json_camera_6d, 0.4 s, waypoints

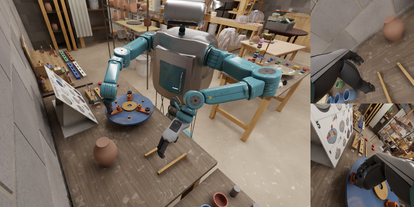R -262 37 901, -4 79 61, -28 -59 76, 22, tips 16 25 125, 24 61 126, 6 63 126. L 55 179 647, -4 79 62, 65 -45 61, 78, tips 15 0 124, 24 -93 125, 6 -93 125. Base. Camera 706, 3 -79 -61
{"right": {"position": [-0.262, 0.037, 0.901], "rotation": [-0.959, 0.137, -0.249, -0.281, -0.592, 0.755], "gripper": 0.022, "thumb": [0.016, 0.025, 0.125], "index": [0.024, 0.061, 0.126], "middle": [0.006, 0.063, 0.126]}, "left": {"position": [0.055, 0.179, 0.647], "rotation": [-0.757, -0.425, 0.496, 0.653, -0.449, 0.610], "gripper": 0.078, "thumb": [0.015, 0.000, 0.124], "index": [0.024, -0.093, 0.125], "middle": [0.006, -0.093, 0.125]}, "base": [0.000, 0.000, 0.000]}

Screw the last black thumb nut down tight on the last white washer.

{"right": {"position": [-0.260, 0.032, 0.898], "rotation": [-0.859, 0.289, -0.423, -0.511, -0.542, 0.668], "gripper": 0.027, "thumb": [0.016, 0.022, 0.124], "index": [0.024, 0.064, 0.126], "middle": [0.006, 0.066, 0.126]}, "left": {"position": [0.055, 0.179, 0.647], "rotation": [-0.757, -0.426, 0.496, 0.653, -0.449, 0.610], "gripper": 0.078, "thumb": [0.015, 0.000, 0.124], "index": [0.024, -0.094, 0.125], "middle": [0.006, -0.093, 0.125]}, "base": [0.000, 0.000, 0.000]}
